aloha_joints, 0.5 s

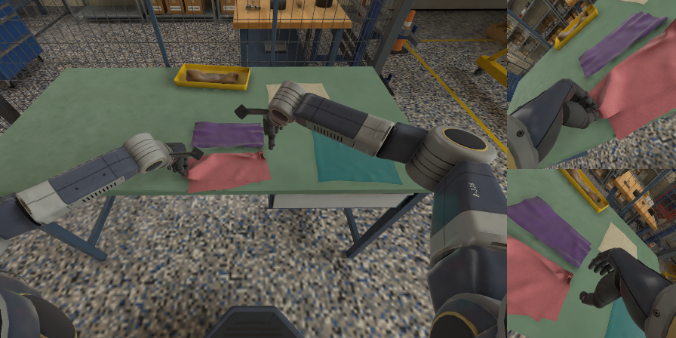R joints 19 79 -88 72 51 -66 55, 624 -51 947, -4 -1 -100, 100 8 -4, 52, tips 15 14 124, 21 80 126, 4 81 125, -13 81 122, -27 83 109. L joints 55 69 -99 96 38 -60 55, 546 222 887, 0 0 -100, -100 -4 0, 0, tips 15 -38 125, 21 -53 126, 4 -49 126, -12 -47 122, -27 -49 110. Torso joints 600. Base. Head 0 52. Camera 110 1 1454, 61 0 -79, 0 -100 0
[0.962, 1.210, -1.719, 1.680, 0.670, -1.047, 0.968, 0.00, 0.015, -0.038, 0.125, 0.021, -0.053, 0.126, 0.004, -0.049, 0.126, -0.012, -0.047, 0.122, -0.027, -0.049, 0.110, 0.337, 1.380, -1.535, 1.263, 0.889, -1.159, 0.954, 0.54, 0.015, 0.014, 0.124, 0.021, 0.080, 0.126, 0.004, 0.081, 0.125, -0.013, 0.081, 0.122, -0.027, 0.083, 0.109, 0.600, 0.000, 0.000, 0.000, -0.001, 0.909]

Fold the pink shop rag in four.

[0.970, 1.196, -1.752, 1.725, 0.625, -1.064, 1.021, 0.00, 0.016, -0.049, 0.121, 0.020, -0.045, 0.123, 0.005, -0.044, 0.123, -0.012, -0.047, 0.122, -0.027, -0.049, 0.110, 0.336, 1.380, -1.536, 1.262, 0.888, -1.158, 0.954, 0.54, 0.015, 0.013, 0.124, 0.021, 0.080, 0.126, 0.004, 0.081, 0.125, -0.013, 0.081, 0.122, -0.027, 0.083, 0.109, 0.601, 0.000, 0.000, 0.000, -0.001, 0.910]
